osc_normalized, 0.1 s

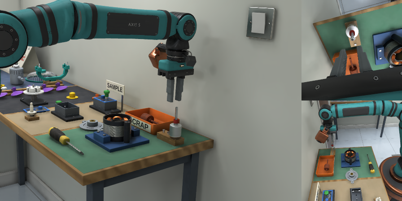R 776 -244 146, 1 2 -100, -94 34 0, 24. Camera -278 -803 442, 83 51 -25, 53 -85 4

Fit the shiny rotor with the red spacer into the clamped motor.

[-0.006, -0.007, -0.003, 0.000, 0.000, 0.000, 0.57]
